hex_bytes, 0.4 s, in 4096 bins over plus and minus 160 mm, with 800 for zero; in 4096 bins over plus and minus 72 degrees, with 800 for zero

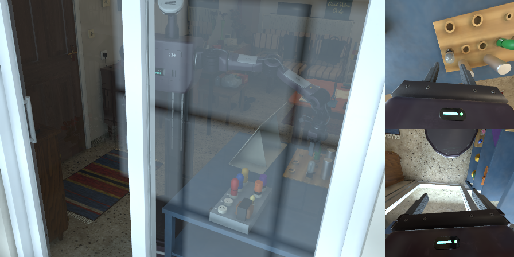R -236 834 1631, 0 100 0, 95 0 -30, 110. L 617 800 1584, 0 100 0, 69 0 73, 51. Base. Camera 961, 1 40 91, 100 -3 0

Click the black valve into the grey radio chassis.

7FC8008028008008000007FC80A94080080080089F800800800
